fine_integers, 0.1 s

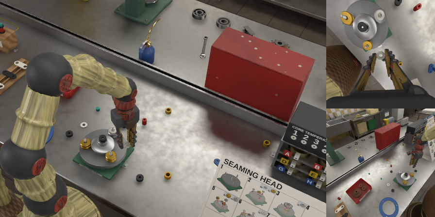R 424 69 158, 1 -1 -100, 95 -30 1, 27. Base. Camera -287 -689 1467, 52 44 -73, 68 -73 5
42386,6923,15840,25224,18545,62,2736,0,0,0

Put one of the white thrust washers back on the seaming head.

38905,10058,15435,25327,18633,26,1942,-10,-10,-1
